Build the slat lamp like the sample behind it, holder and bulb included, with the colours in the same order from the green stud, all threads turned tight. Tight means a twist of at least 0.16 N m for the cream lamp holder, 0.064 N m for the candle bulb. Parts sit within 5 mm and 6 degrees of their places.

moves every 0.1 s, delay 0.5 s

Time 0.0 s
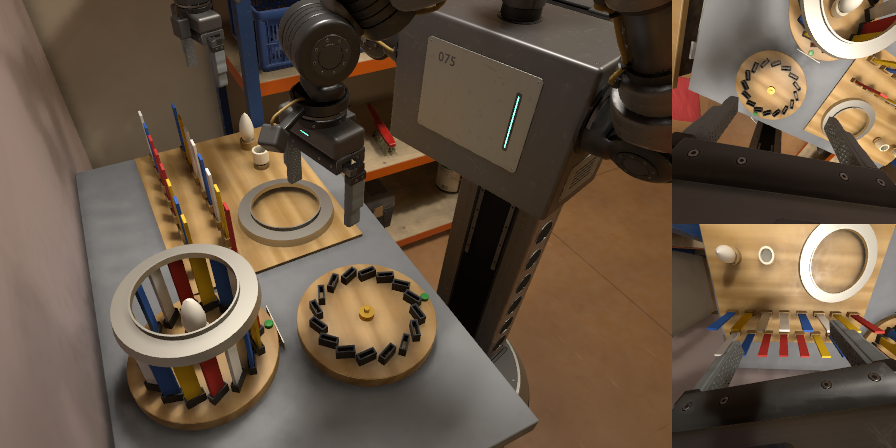C543 R437615485500600500566500425110e471532536 L498608378500600500434500575110e562515369

hold
R500498500 L500498500
R500494500e500495500 L500494500e500495500
R500489500e500489500 L500489500e500488500
R501483500e499482500 L501483500e500482499
R501478500e500478500 L501479500e500478500
R501473500e501475500 L501474500e501476500
R500471500e502474499 L500471500e502475501
R500474500e501475499 L500473500e501476501
R500476500e501477500 L500476500e501477501
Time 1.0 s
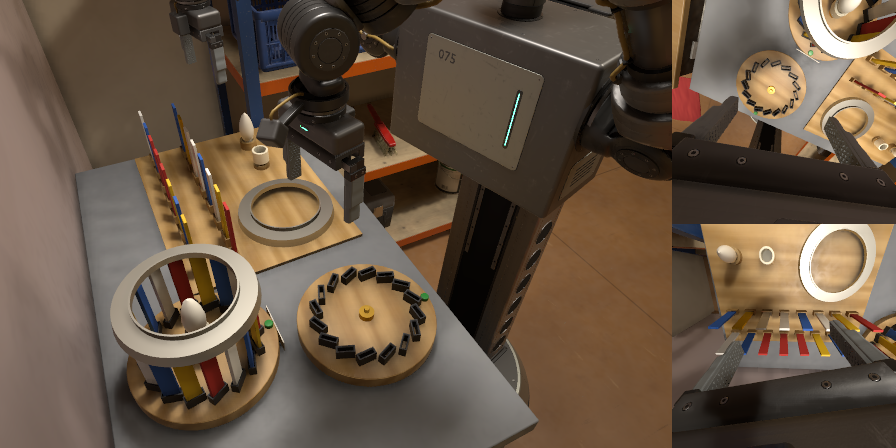C543 R437612485500600500566500425110e471530536 L498606378500600500434500575110e563513369

R500479500e500478500 L500479500e500478500
R500478500e500478500 L500478500e500478500
R501478500e500478500 L500478500e500478500
R501478499e500478500 L500478500e500478500
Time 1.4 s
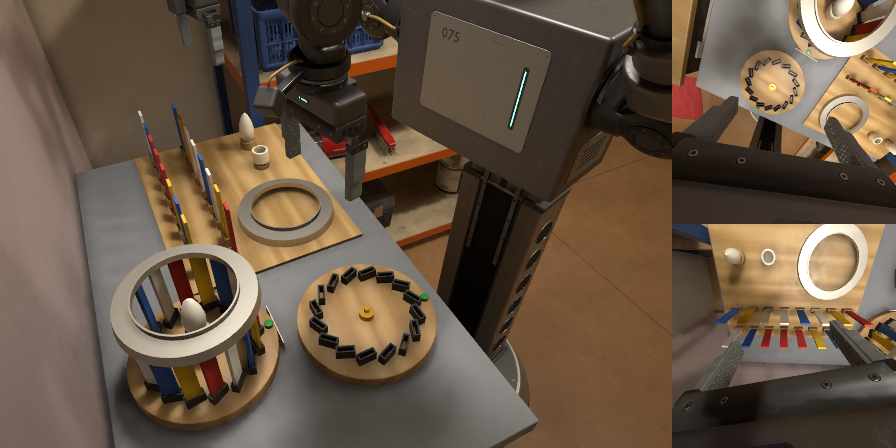C543 R437602485500600500566500425110e471520536 L498596378500600500434500575110e563503369

R501478500e500479500 L501478500e500478500
R500479500e499479500 L501479499e500478499
R500478500e499478500 L500478499e500478499
R500479500e499478500 L500479500e499478500
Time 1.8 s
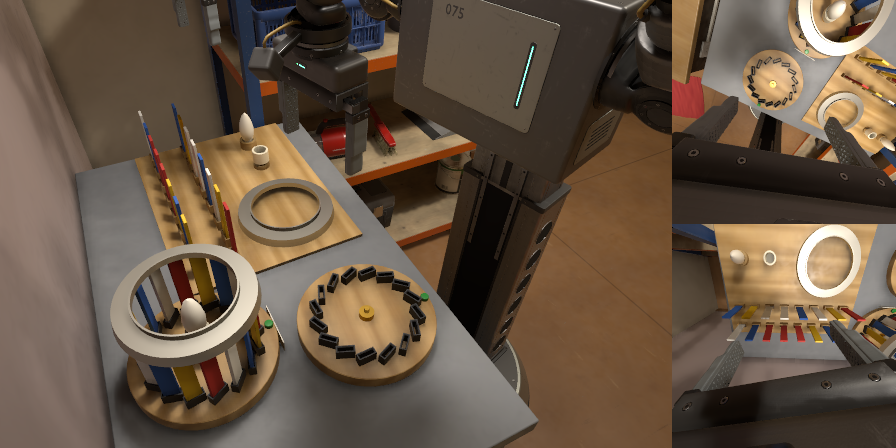C543 R437593485500600500566500425110e471511536 L498586378500600500434500575110e563494370

R500477500e500477500 L500477500e500478500
R500477500e500477500 L500477500e500477500
R501476500e500477500 L500476500e500477500
R501477500e500478500 L501478500e500477500
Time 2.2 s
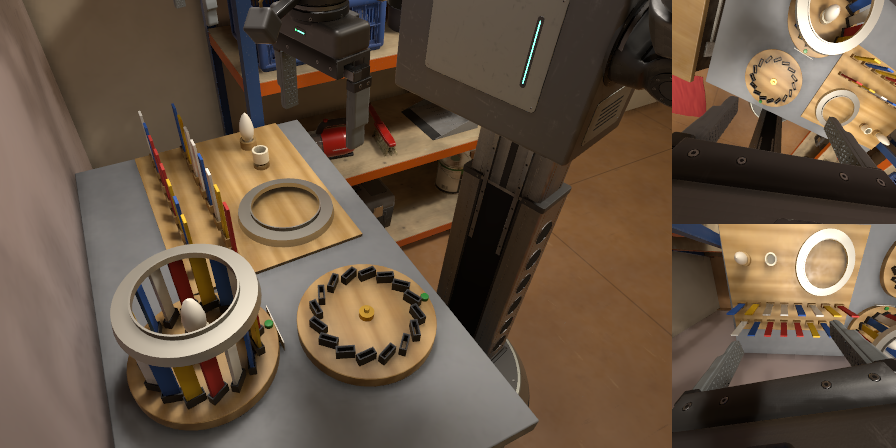C543 R437584485500600500566500425110e471502536 L498577378500600500434500575110e563485370

R500477500e500478500 L501478500e500477500
R500480500e499479500 L500480500e499478499
R500485499e497481500 L500484500e497480498
R500490499e497487500 L500490500e498487499
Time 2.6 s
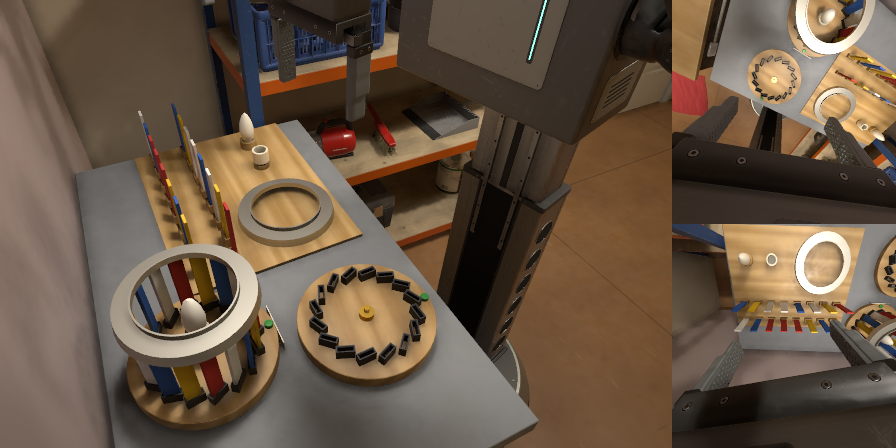C543 R437574485500600500566500425110e471493536 L498568378500600500434500575110e563476369

R500496500
hold
hold
hold
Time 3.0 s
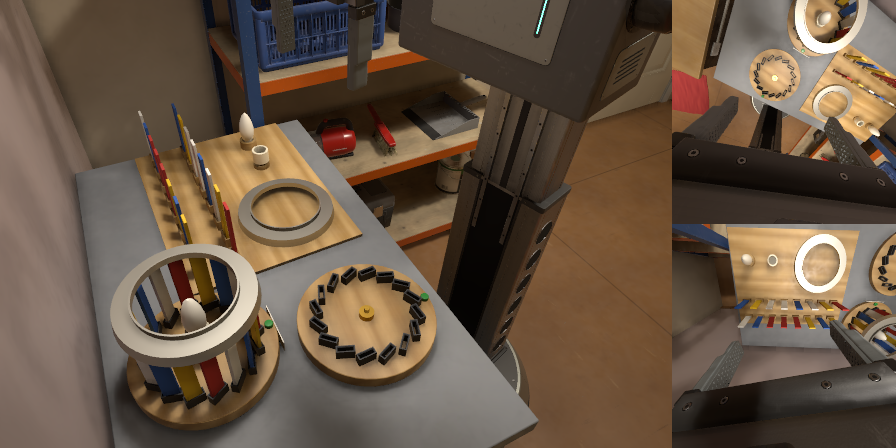C543 R437565485500600500566500425110e471484536 L498559378500600500434500575110e563467369

hold
B500500501
B500500509
B500500524
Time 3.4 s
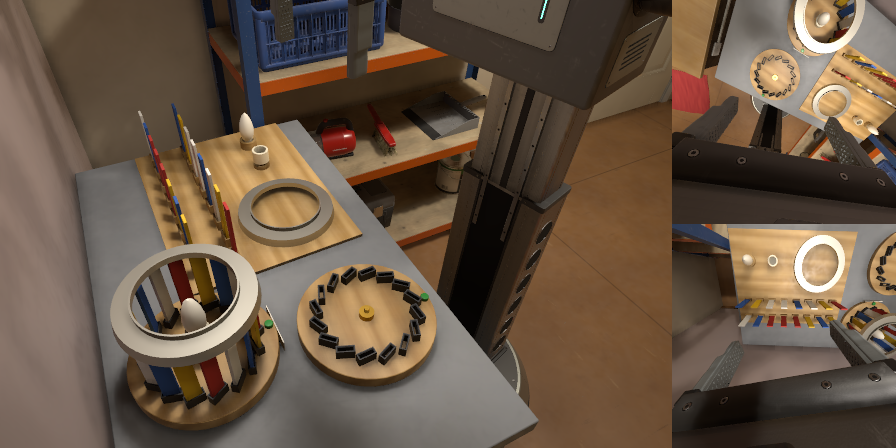C543 R437563485500600500566500425110e470481537 L498557378500600500434500575110e562464369

R500499498 B500500542
L502500497 B500500556
R501499495 B500500566
B500500573
B500500576
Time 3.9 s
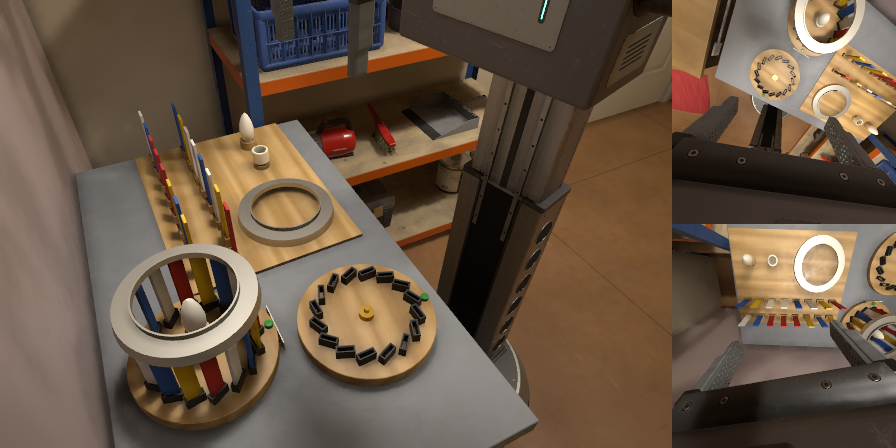C543 R437563484500600500566500425110e470481536 L498557378500600500434500575110e563464369

L501499500 B500500574
B500500568
B500500559
B500500546
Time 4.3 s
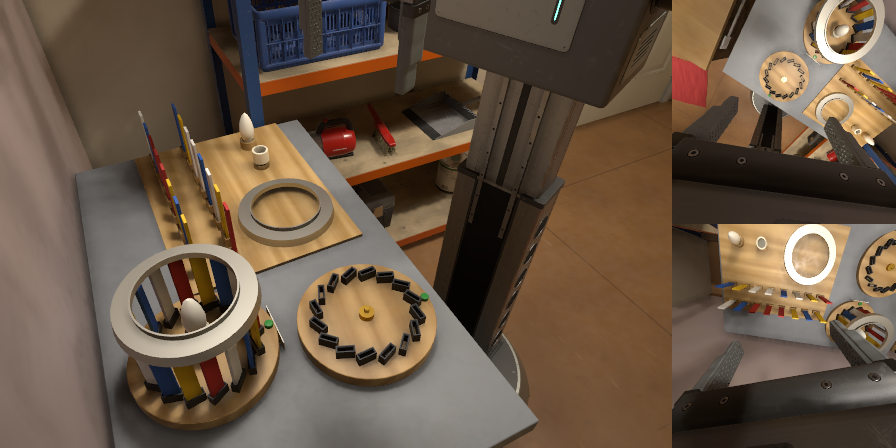C543 R433563462500600500576500435110e459480518 L510557366500600500424500565110e575464367

L499500501 B500500531
R499500502 B499500516
R499500503 B493500512
B481500524
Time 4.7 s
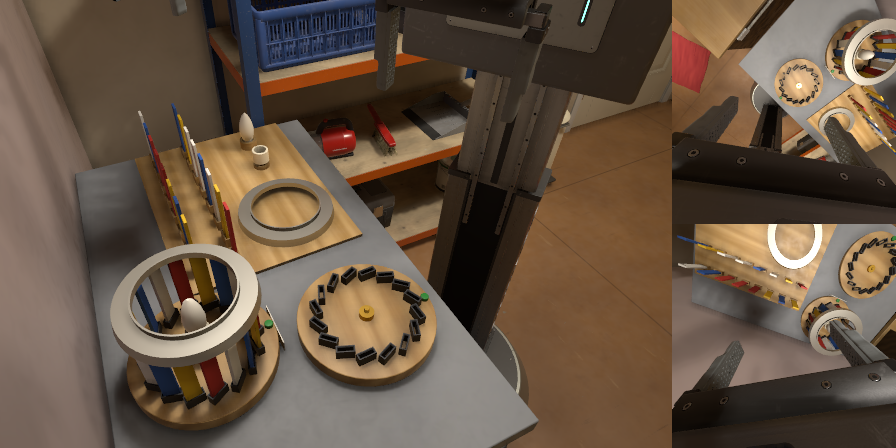C543 R435563430500600500588500453110e448480491 L530557352500600500412500547110e594464367

B468499544
B458498560
R507496503 B454497564
B455498560
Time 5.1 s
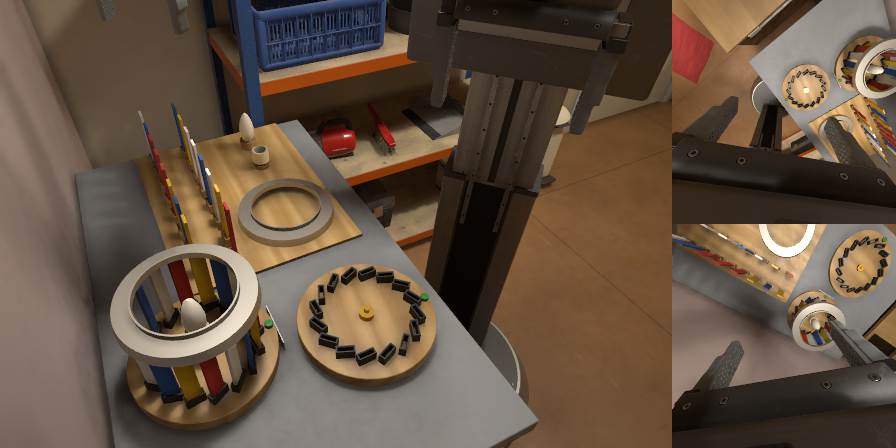C543 R438563415500600500592500462110e445480477 L541557347500600500408500538110e602464368

R501499500 B464498548
B478499530
R493504497
R494504495 L493502494
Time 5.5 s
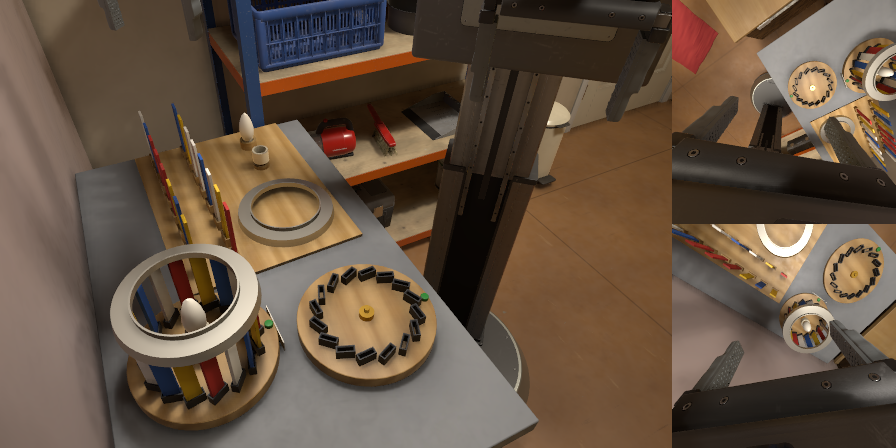C543 R445564411501600500596500472110e447481473 L554557353501600500404501528110e614464381

L497502494
hold
hold
hold
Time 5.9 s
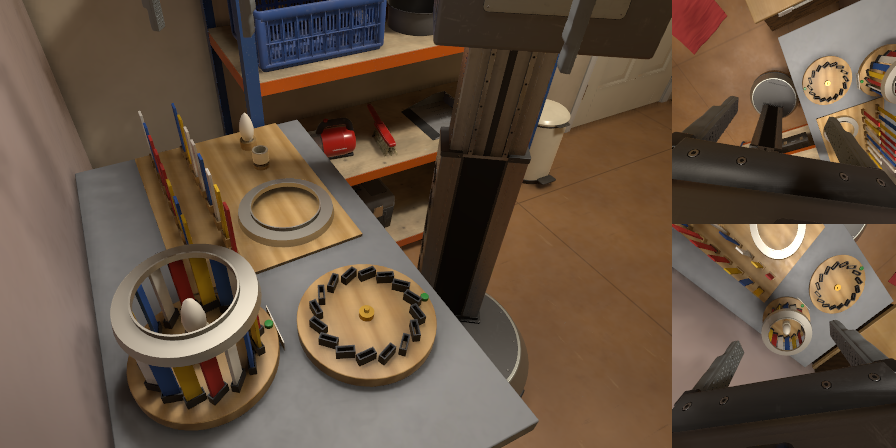C543 R460562408499600500599501486110e451480467 L576556367500600499401500514110e630464400

hold
hold
hold
hold
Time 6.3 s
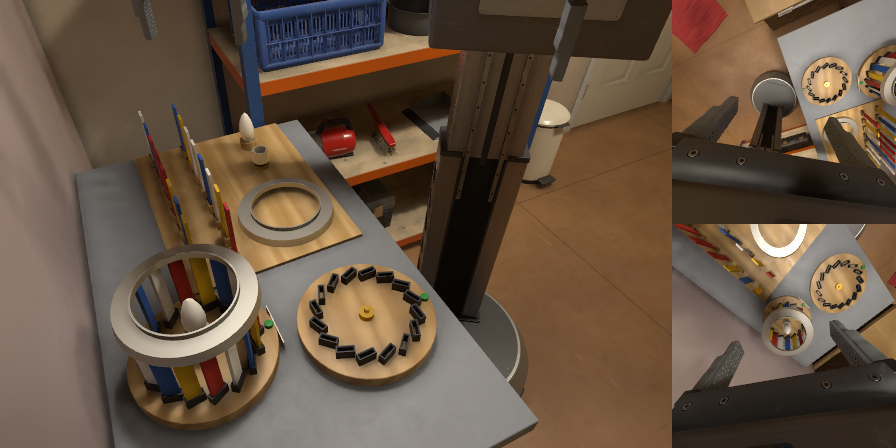C543 R458564406500600500599500486110e451481468 L574557364501600500401500515110e629464400

R500508502500499500460
R500518507500496500460
R497531512500489500460
R494540515500480500461
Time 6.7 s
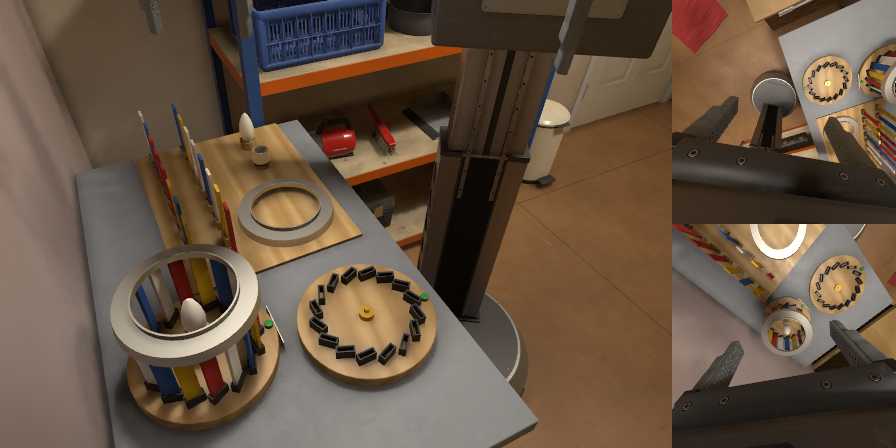C543 R459563407500600500599500486110e451481468 L575556366500600500401500514110e629464400

R492549520500471500500
R492555526500464500500
R494555532500459500500e481536519
R496553537500456500500e486532522
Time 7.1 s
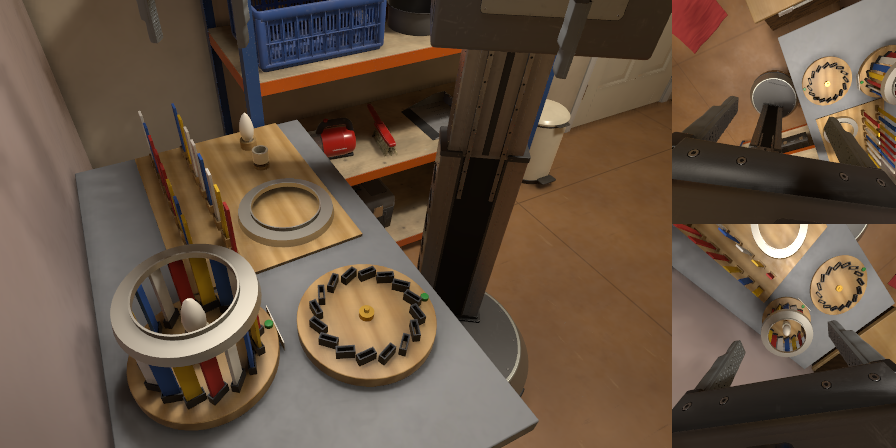C543 R458567407500600500599500488099e449483468 L575557365500600500401500514110e629464400

R497549540500454501500e489529526
R497546541500452501500e492525527
R496543541500452500500e498513523
R496541543501452500500e501505521
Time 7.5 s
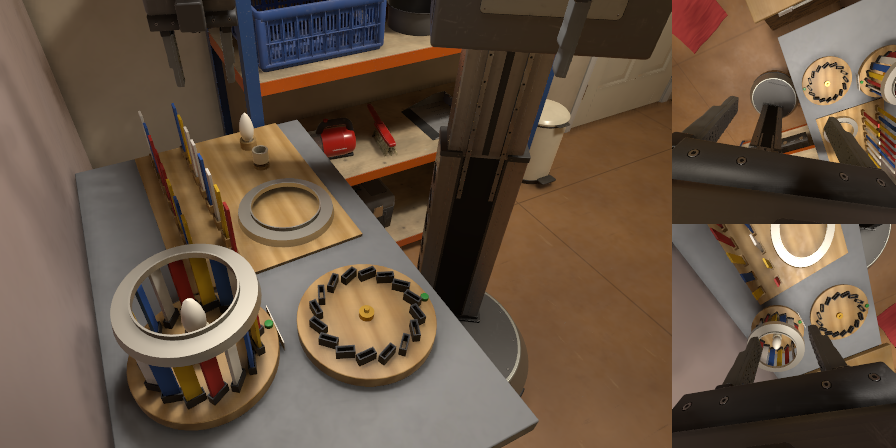C543 R455586415500600500597500525060e441496472 L574557365500600500401500514110e629464400

R497539544500453500500
R498537545500452500500
R499535546500452501500
R499535547500452501500
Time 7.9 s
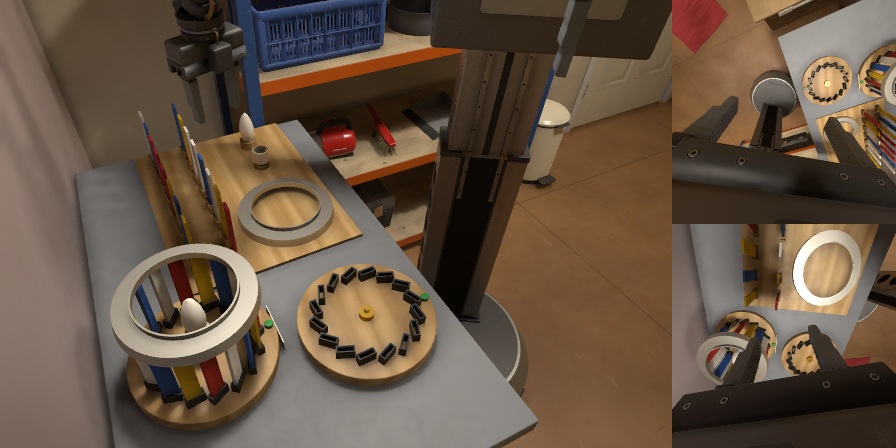C543 R454606431500600500563500578060e436508481 L575556365500600500401500514110e629464400

R499535549501452500500
R499535550501452500500
R501536552500452500500
R501537554500453500500
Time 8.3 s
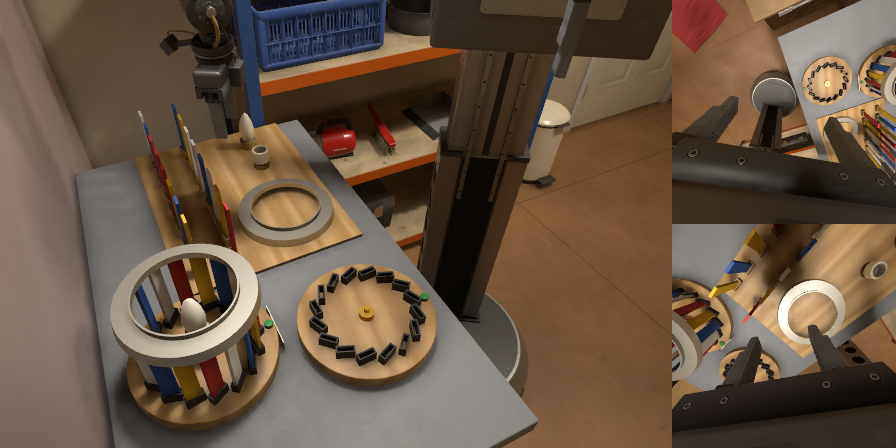C543 R453622448500600500502500600060e437510489 L574557365500600500401500514110e629464400

R501537554500456500500
R502538554500458500500
R503539552500463500500
R504540548500469500500
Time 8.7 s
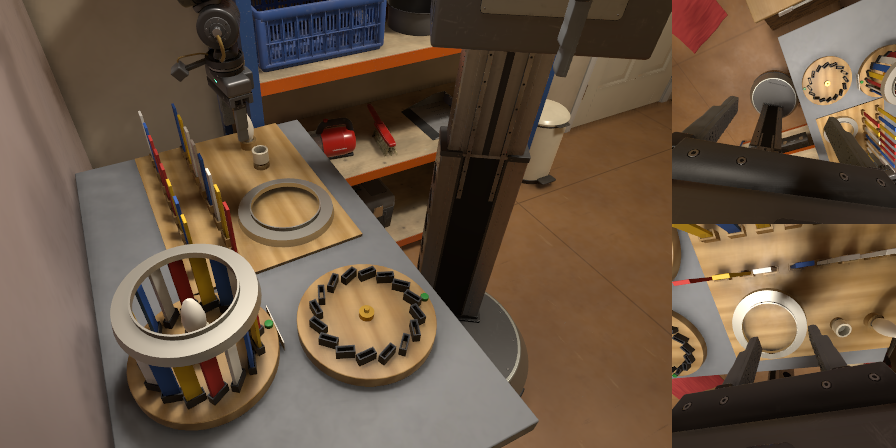C543 R452637467500600500439500579060e437512494 L574557365500600500401500514110e629464400

R504537538500481500500
R504533529500492501500
R503525518
R503518511500500500500
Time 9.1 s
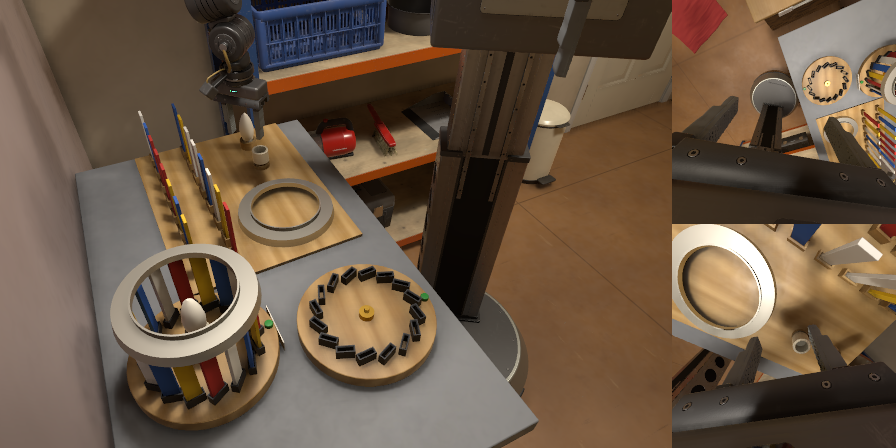C543 R453652488500600500404500529060e434522494 L575557365500600500401500514110e629464400

R502509505
hold
hold
hold
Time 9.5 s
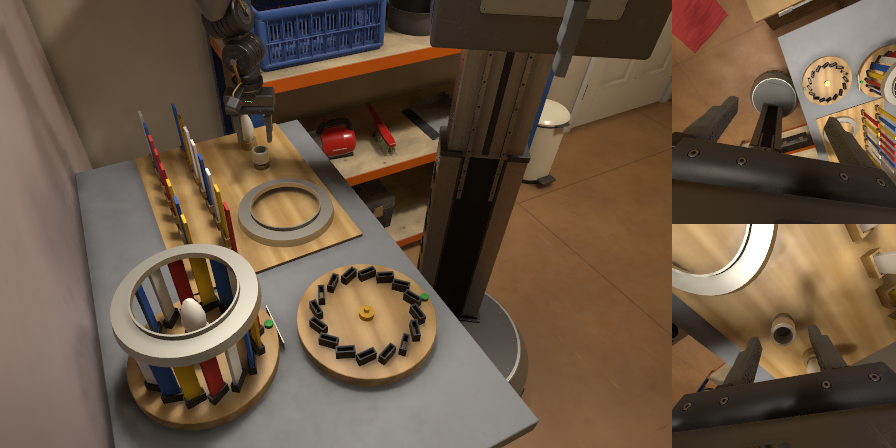C543 R454668505500600500400500500060e431541489 L574557365500600500401500514110e629464400

R501507499
R501515499
R501521499
R501521499e503521499
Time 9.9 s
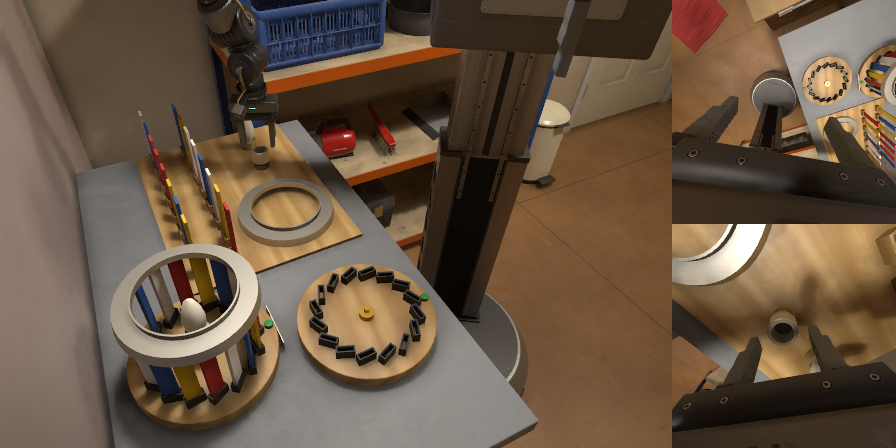C543 R455672508500600500400500500060e431548487 L574557365500600500401500514110e629464400

R501519500
R500515502
R500512499
R500508500
hold
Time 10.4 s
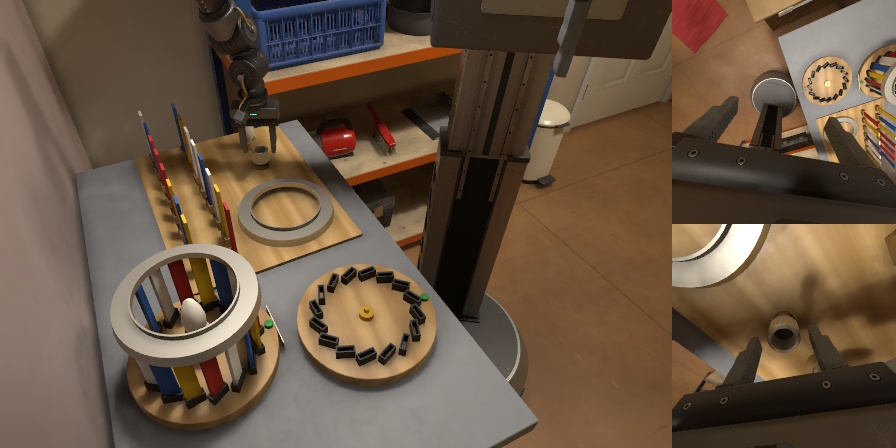C543 R455677507500600500400500500060e432553486 L574557365500600500401500514110e629464400

hold
hold
R500499500500500500472
hold
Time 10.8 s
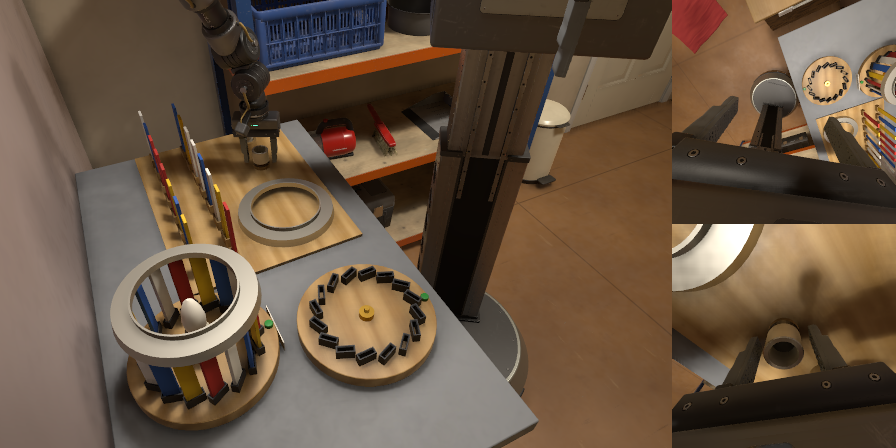C543 R455684508500600500400500500060e433560486 L574557365500600500401500514110e629464400

R501500500
hold
hold
hold
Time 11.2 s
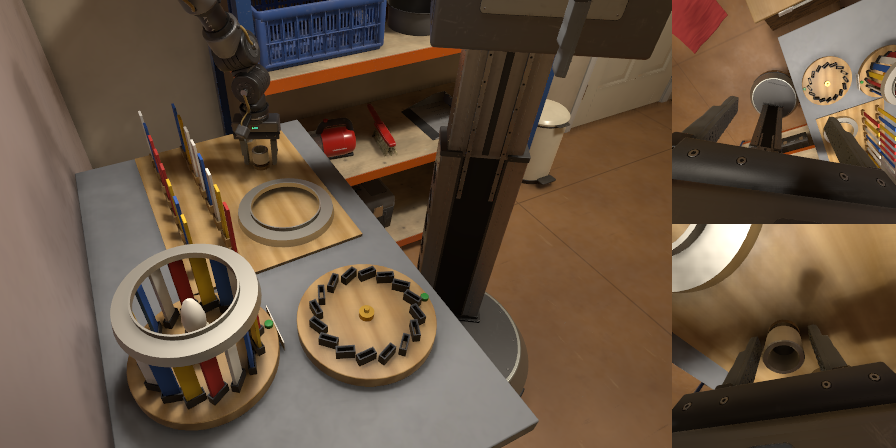C543 R455685508500600500400500500060e433561485 L574557365500600500401500514110e629464400

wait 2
R501495500500500500500
R501489500
R499483499
R500480497500499500500
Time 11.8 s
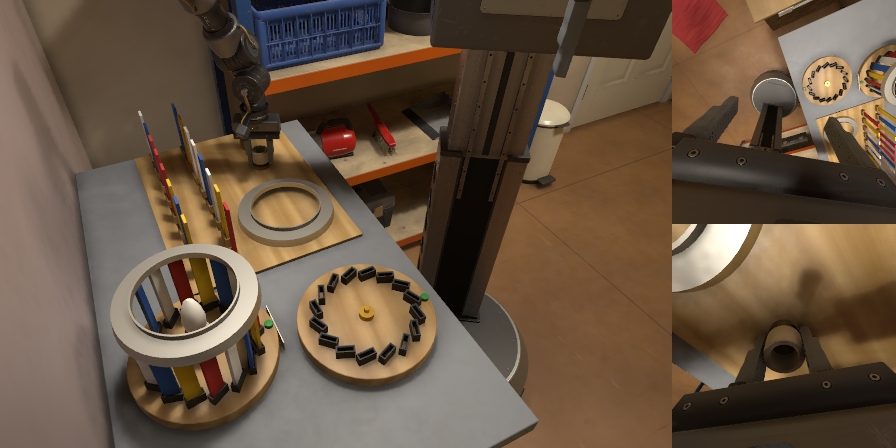C543 R455685508500600500400500500040e433561485 L574557365500600500401500514110e629464400

R501474489500495500500
R503468479500489500500
R505465465500482500500
R506466452500476500500
R508470443500472499500
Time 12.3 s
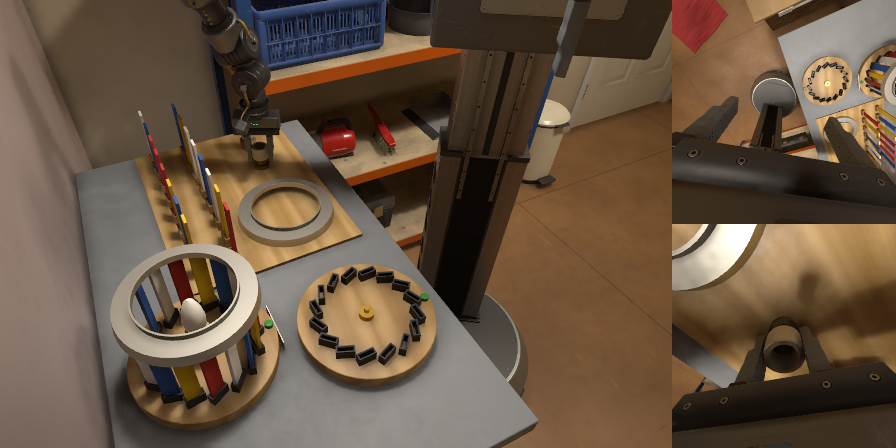C543 R455681507500600500400500500040e432557486 L574557365500600500401500514110e629464400

R509474439500469499500
R510479439500467500500
R510483438500465500500
R512487437500463500500
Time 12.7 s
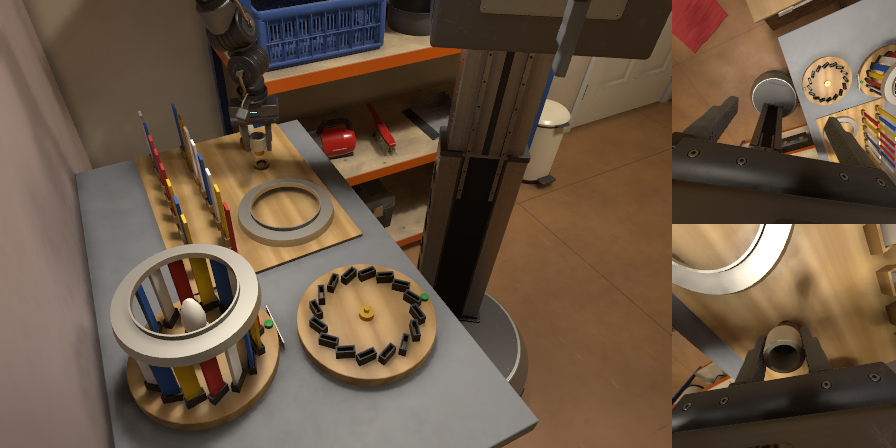C543 R456670500500600500401500486040e431543487 L574557365500600500401500514110e629464400

R515489437500462500500
R521492438500461500500
R524493440501461500500
R529495442501461501500
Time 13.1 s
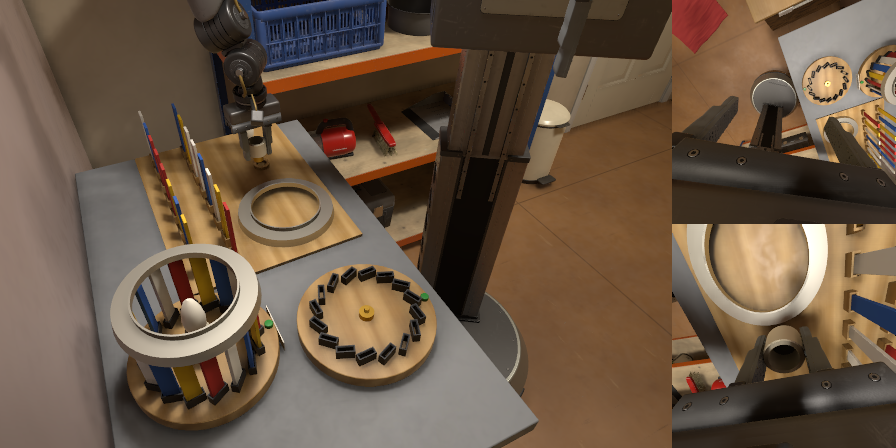C543 R460659475500600500416500446040e431532488 L575557365500600500401500514110e629464400

R533495443501460501500e507553444
R538497446500460501500e514547434
R541499448500462500500e519533427
R543502450500463500500e523518422
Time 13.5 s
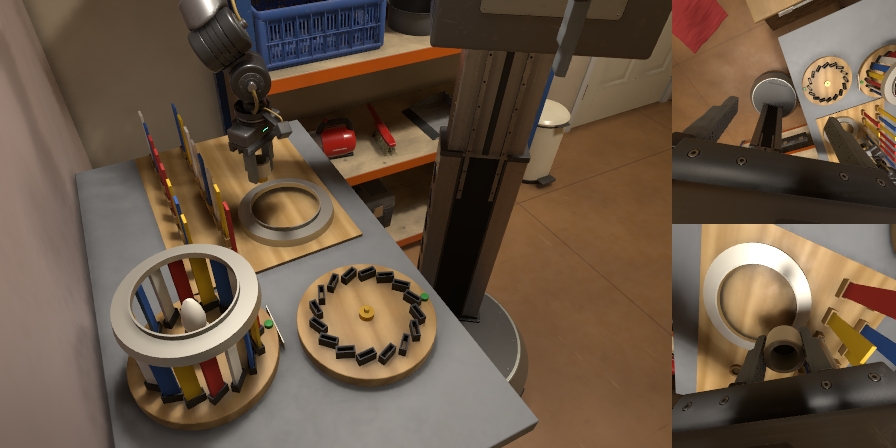C543 R466654450500600499455500411040e430542481 L574557365500600500401500514110e629464401

R544503450500464500500e529506419
R544508452500466501500e533498421
R545513454500468500500e538493426
R543518456500470500500e543491432
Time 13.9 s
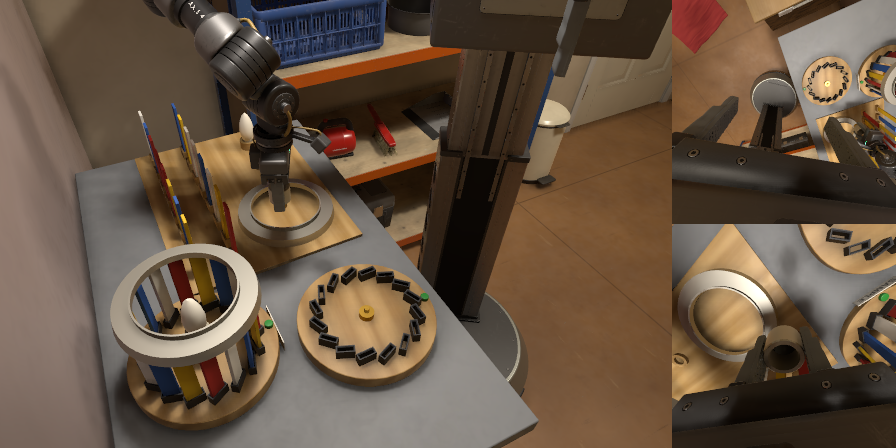C543 R478652427500600500509500400040e433563460 L574557365500600500401500514110e629464401

R541522458500474500500e544494442
R532522469500482500500e541482449
R522520480500489499500e540470454
R513517486499493499500e540467460
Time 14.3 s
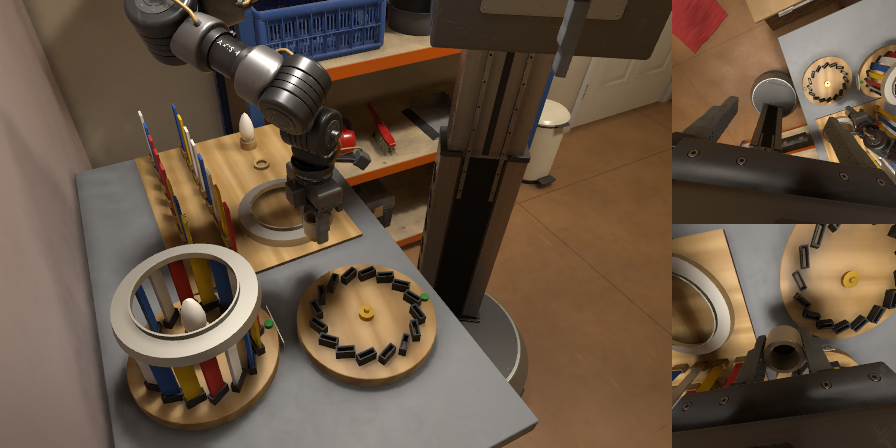C543 R496654406500600500557500418040e443567428 L574557365500600500401500514110e629464401

R509518489500495500500e538477468
R505519493500497500500e530491479
R503517497e518500489
hold
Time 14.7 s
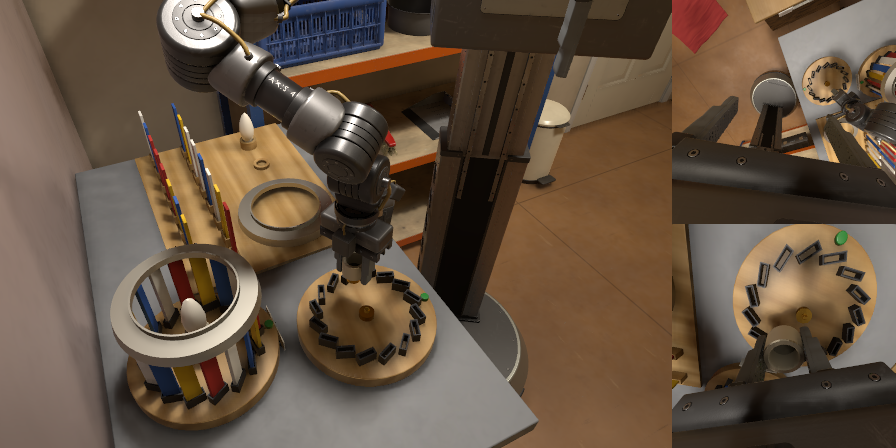C543 R512662390500600501582501443040e461563403 L574557365500600500401500514110e629464400

R500502501
hold
R500500501
hold
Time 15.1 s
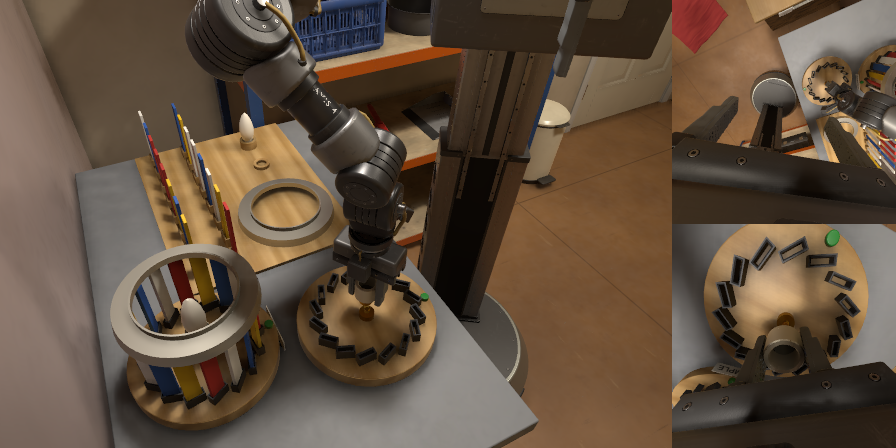C543 R516670385500600500587500450040e476553390 L575557365500600500401500514110e629464400

hold
hold
R501501501
R501503501
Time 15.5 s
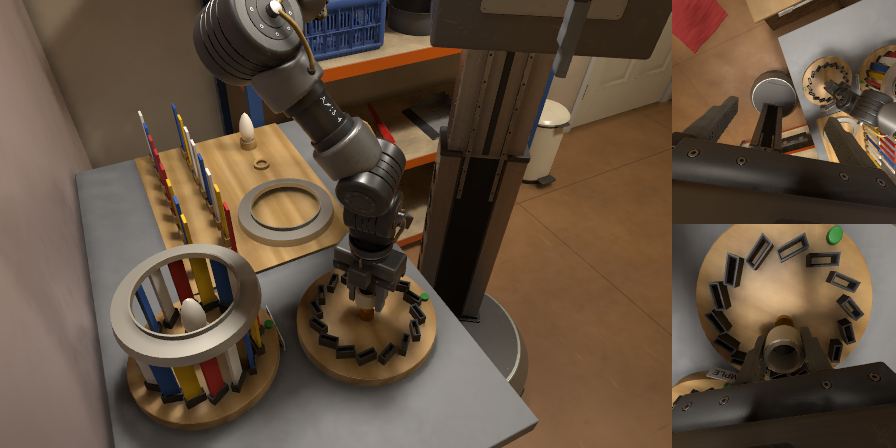C543 R516673385500600500587500450040e478554389 L574557365500600500401500514110e629464400

R501505501
R501506500e504502498
R501506500e506502497
R500504500e504501498
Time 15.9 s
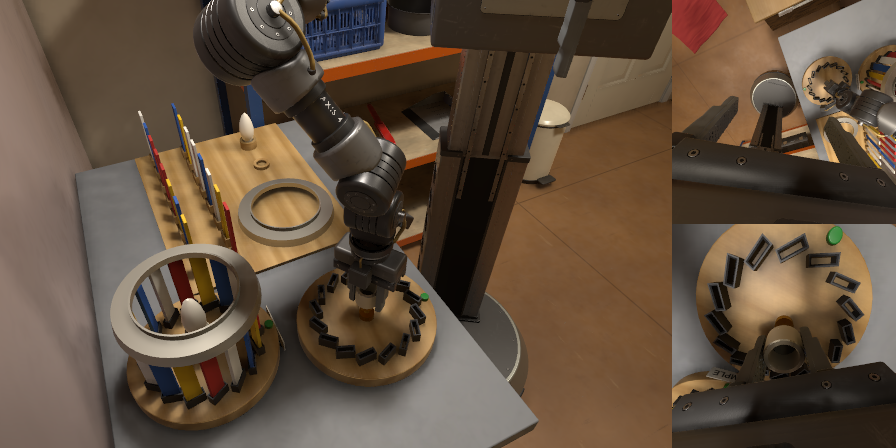C543 R516673385500600500587500450040e478554389 L575557365500600500401500514110e629464400

R500502500e502500499
R500500500
hold
hold
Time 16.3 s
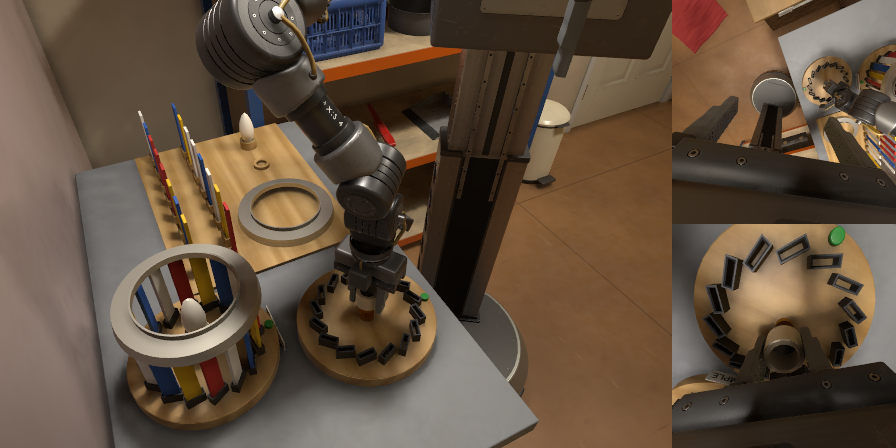C543 R517675385500600500587500450040e479556388 L574557365500600500401500514110e629464400

hold
hold
hold
R500500500500505500500
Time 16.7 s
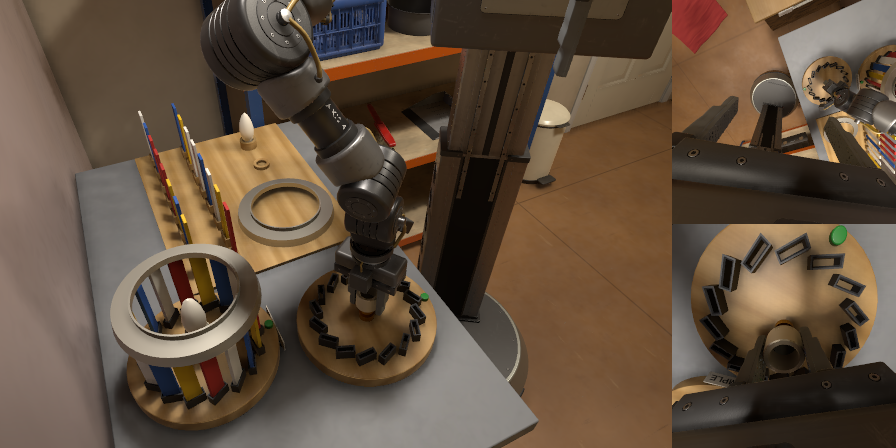C543 R517675385500600500587500450040e480555388 L575556365500600500401500514110e629464400

R500500500500523500500
R500501500500541500500
R500501500500551500500
R500501500500553500500
R500501500500553500500
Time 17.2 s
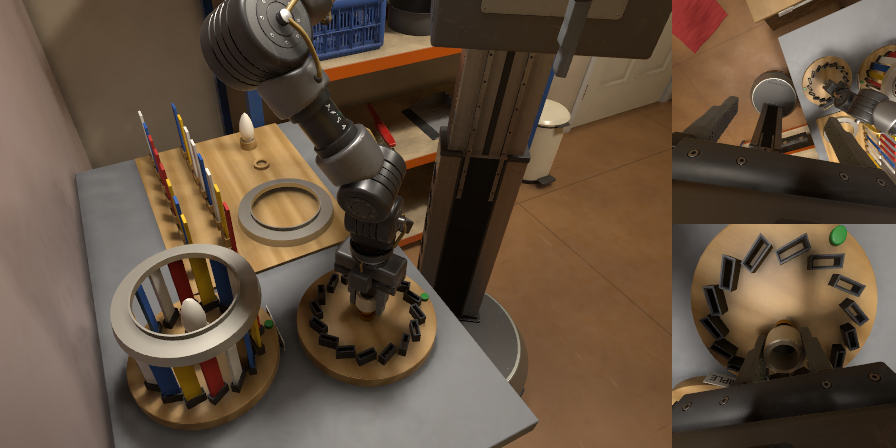C543 R517675385500600500587500450040e480555388 L575557365500600500401500514110e629464400

R500501500500553500500
R500501500500552500500
R500501500500553500500
R500501500500554500500
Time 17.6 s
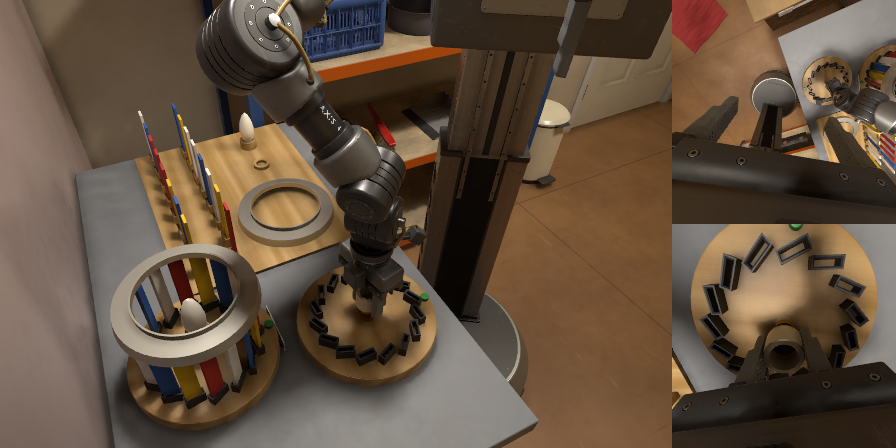C543 R517676385500600500554500416040e477558390 L574557365500600500401500514110e629464400

R500501501500554500500
R500501501500553500500
R500501501500552500500
R500501501500553500500
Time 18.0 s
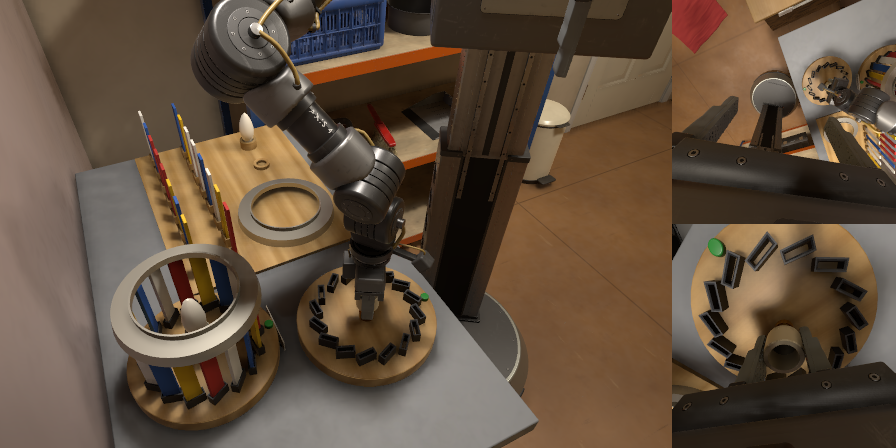C543 R517676385500600500484500401040e473563394 L575557365500600500401500514110e629464400

R500501501500554500500
R500501501500553500500
R500500501500552500500
R500501501500553500500
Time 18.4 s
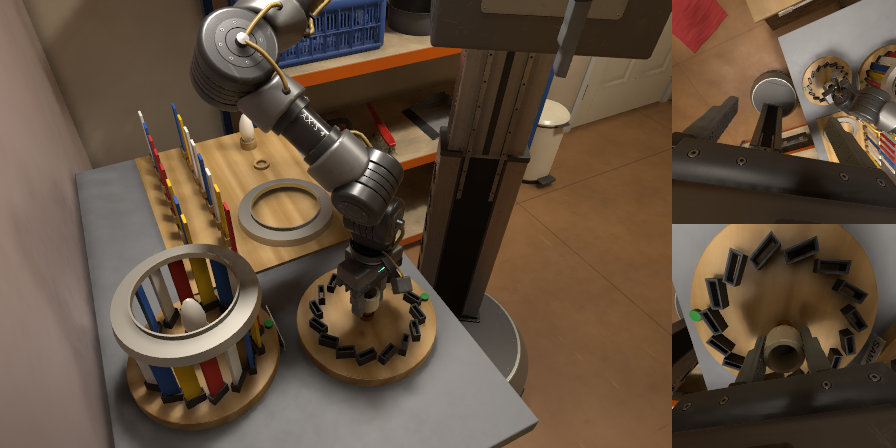C543 R517676385500600500421500439040e470567397 L574557365500600500401500514110e629464400

R500501501500554500500
R500501501500553500500
R500501501500553500500
R500501501500552500500
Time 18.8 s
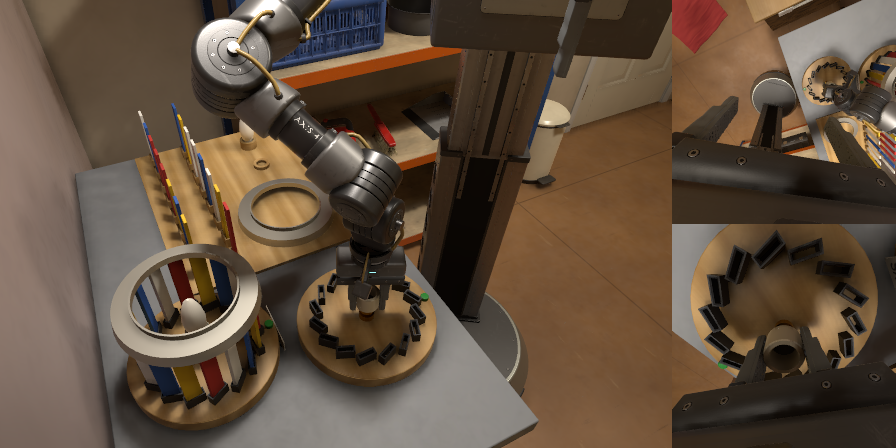C543 R517676385500600500400500508040e468572401 L574557365500600500401500514110e629464400

R500500501500553500500
R500501501500553500500
R500501501500553500500
R500501501500553500500
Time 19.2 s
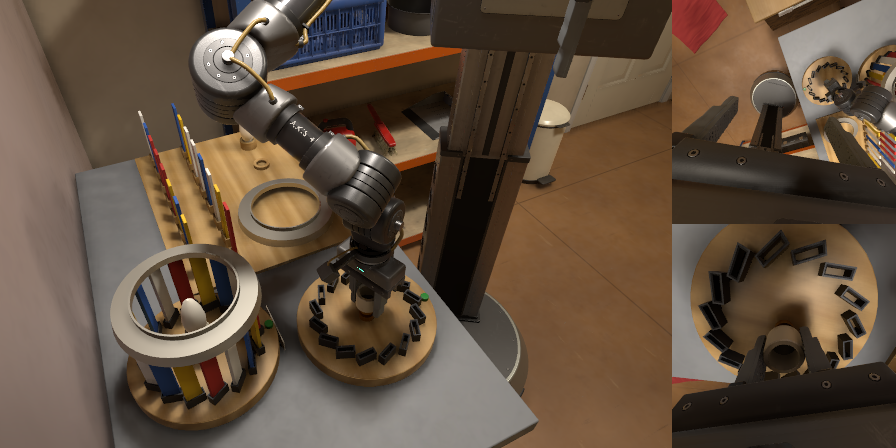C543 R517676385500600500433500574040e467576404 L575557365500600500401500514110e629464400

R500501501500553500500
R500501501500553500500
R500501501500553500500
R500501501500553500500
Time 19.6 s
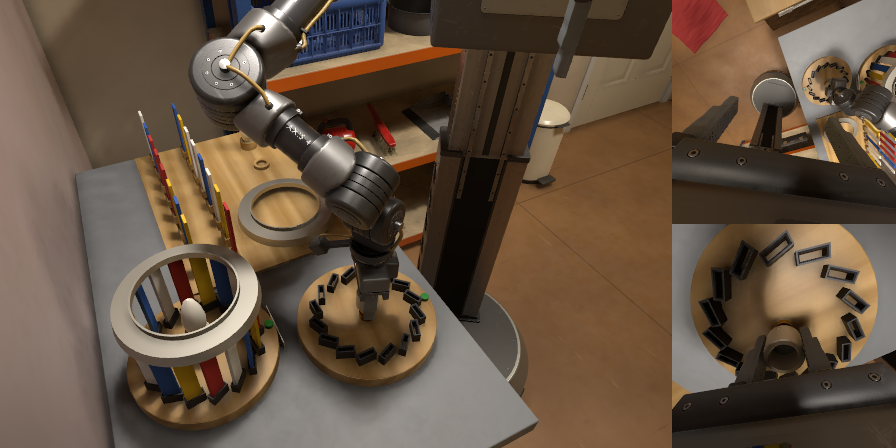C543 R517676385500600500500500600040e466581407 L574557365500600500401500514110e629464400

R500501501500552500500
R500501501500553500500
R500501501500540500500
R500501501500520500500
